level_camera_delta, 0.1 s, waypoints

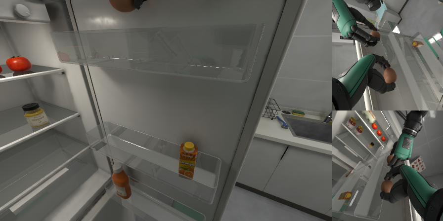R 53 -86 251, 4 95 32, -85 -14 51, 39, tips 15 18 124, 24 70 125, 7 73 125, -10 43 56, -22 42 51. L -84 -76 332, -11 83 55, -97 -20 12, 49, tips 15 -14 124, 24 -79 125, 6 -77 125, -10 -42 56, -22 -42 51. Base. Head 0 28. Camera 1534, 0 47 88, 100 0 0

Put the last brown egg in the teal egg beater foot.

R500500500500501499486t499508499i500499500m500493498r500500500l501499500 L500500499499502500485t501488499i499505500m500507499r500500500l500500500 B484474517 E499501
